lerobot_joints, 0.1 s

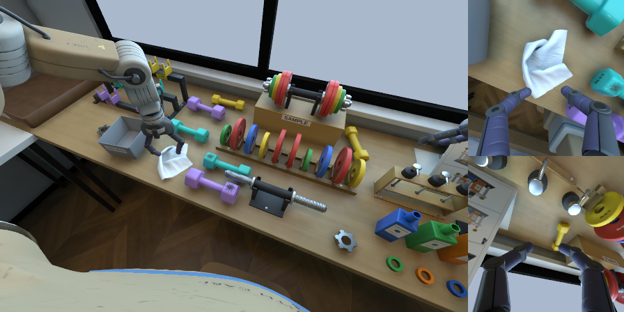R joints 106 35 -123 54 -51 23 8, 601 -395 200, 39 14 -91, -34 94 0, 41, tips 0 -29 146, 0 29 147. L joints 103 40 -127 88 -61 11 -109, 422 365 86, -1 0 -100, 42 -91 0, 49, tips 0 33 146, 0 -32 147. Torso joints 535. Base. Head 18 52. Camera 92 23 597, 59 19 -79, 30 -95 0
{"right_j1.pos": 106.3, "right_j2.pos": 35.3, "right_j3.pos": -123.1, "right_j4.pos": 53.7, "right_j5.pos": -51.2, "right_j6.pos": 22.9, "right_j7.pos": 8.1, "right_grip.pos": 33, "right_thumb_x.pos": 0.0, "right_thumb_y.pos": -29.3, "right_thumb_z.pos": 145.7, "right_index_x.pos": 0.0, "right_index_y.pos": 28.6, "right_index_z.pos": 146.6, "left_j1.pos": 103.1, "left_j2.pos": 40.4, "left_j3.pos": -127.3, "left_j4.pos": 87.7, "left_j5.pos": -61.2, "left_j6.pos": 10.6, "left_j7.pos": -108.5, "left_grip.pos": 39, "left_thumb_x.pos": 0.0, "left_thumb_y.pos": 33.4, "left_thumb_z.pos": 145.9, "left_index_x.pos": 0.0, "left_index_y.pos": -32.4, "left_index_z.pos": 146.7, "t1.pos": 534.9, "forward.pos": 0.0, "left.pos": 0.0, "turn_left.pos": 0.0, "pan.pos": 17.6, "tilt.pos": 51.8}

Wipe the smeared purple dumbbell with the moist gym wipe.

{"right_j1.pos": 106.2, "right_j2.pos": 35.2, "right_j3.pos": -123.1, "right_j4.pos": 53.6, "right_j5.pos": -51.2, "right_j6.pos": 23.0, "right_j7.pos": 8.1, "right_grip.pos": 33, "right_thumb_x.pos": 0.0, "right_thumb_y.pos": -29.8, "right_thumb_z.pos": 146.1, "right_index_x.pos": 0.0, "right_index_y.pos": 29.0, "right_index_z.pos": 146.7, "left_j1.pos": 101.7, "left_j2.pos": 39.6, "left_j3.pos": -127.5, "left_j4.pos": 85.5, "left_j5.pos": -60.2, "left_j6.pos": 10.8, "left_j7.pos": -109.5, "left_grip.pos": 40, "left_thumb_x.pos": 0.0, "left_thumb_y.pos": 32.9, "left_thumb_z.pos": 146.0, "left_index_x.pos": 0.0, "left_index_y.pos": -32.8, "left_index_z.pos": 146.8, "t1.pos": 534.9, "forward.pos": 0.0, "left.pos": 0.0, "turn_left.pos": 0.0, "pan.pos": 17.6, "tilt.pos": 51.8}
